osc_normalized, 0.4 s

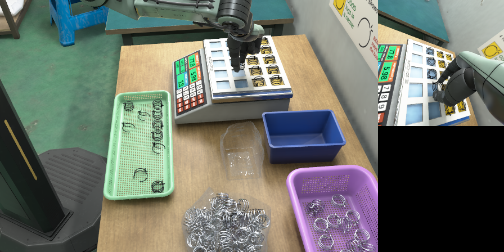R 297 -677 160, 0 0 -100, 100 -2 0, 13, tips 20 34 148, 20 79 151, 8 53 78, -13 50 69. Base. Camera -580 -956 822, 62 33 -71, 43 -90 -4

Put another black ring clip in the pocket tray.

[-0.001, 0.001, -0.035, 0.000, 0.000, 0.028, 1.00, 0.000, 0.000, 0.000, 0.000, 0.000, 0.000, 0.000, 0.000, 0.000, 0.000, 0.000, 0.000, 0.000, 0.000, 0.000]
